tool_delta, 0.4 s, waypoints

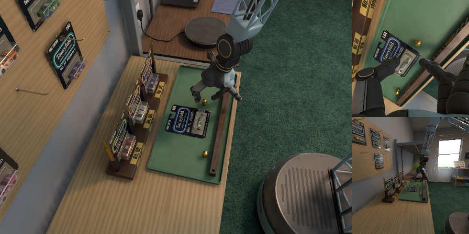R 106 816 661, -22 97 6, 94 19 26, 45, tips 0 -37 176, 30 125 157, 0 31 178, -30 125 157. Base. Camera 1700, -2 82 57, 100 2 0

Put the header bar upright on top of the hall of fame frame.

R446549510470491546499t500502500m500502500r500500500 B500500500
